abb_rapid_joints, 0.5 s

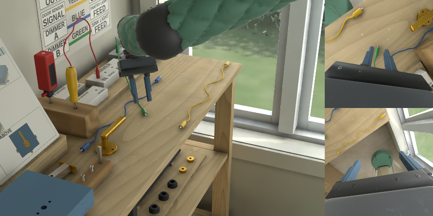R joints 127 19 -143 120 109 -42 76, 638 -68 340, 0 0 -100, 0 -100 0, 110. L joints 59 39 -83 78 73 -102 9, 753 331 53, -42 26 -87, 52 85 0, 30. Torso joints 881. Camera -252 1356 795, 59 -65 -48, -75 -66 -2
T_ROB_R: MoveAbsJ [126.7,18.7,-143.4,120.0,109.0,-42.0,76.1], vmax, fine, tool0;
T_ROB_R: g_MoveTo 110.0;
T_ROB_L: MoveAbsJ [58.5,39.4,-82.6,78.4,72.5,-101.6,9.1], vmax, fine, tool0;
T_ROB_L: g_MoveTo 29.6;
Set_torso [880.6];

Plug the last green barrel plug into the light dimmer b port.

T_ROB_L: MoveAbsJ [57.8,38.3,-82.9,76.6,71.9,-101.0,8.0], vmax, fine, tool0;
